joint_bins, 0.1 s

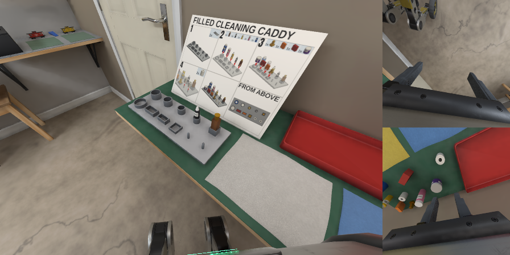R joints 93 136 -66 115 90 -101 33, 122 -597 148, 16 -24 -96, 82 57 0, 39. L joints -64 83 91 122 102 -115 27, 272 419 136, 0 0 -100, 0 100 0, 110. Torso joints 273. Base. Head -5 48. Camera 118 -7 344, 67 -6 -74, -9 -100 0

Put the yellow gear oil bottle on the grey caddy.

129 133 126 117 124 132 117 90 128 128 128 128 128 128 128 255 128 128 128 128 128 128
